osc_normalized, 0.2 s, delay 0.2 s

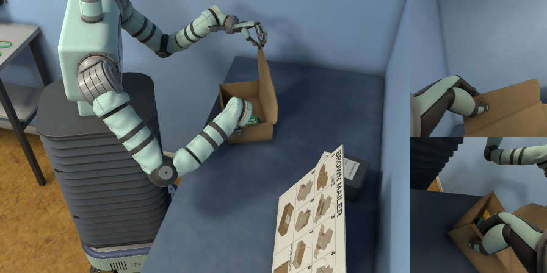R 460 -152 59, 18 0 -98, 0 100 0, 4, tips 14 31 104, 20 47 105, 3 48 105. L 562 32 274, 41 -71 -57, -81 0 -59, 0, tips 15 -31 105, 17 -43 106, 4 -41 103. Base. Camera 276 -1290 1173, 4 71 -70, 99 -10 -4

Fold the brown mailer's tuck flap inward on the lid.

[0.000, 0.002, 0.002, 0.000, 0.000, 0.000, 1.00, 0.000, 0.000, 0.000, 0.000, 0.000, 0.000, 0.000, 0.000, 0.000, -0.055, -0.002, -0.049, -0.004, -0.199, -0.003, 1.00, -0.009, 0.005, 0.002, 0.000, 0.000, 0.000, 0.000, 0.000, 0.000, 0.000, 0.000, 0.000]
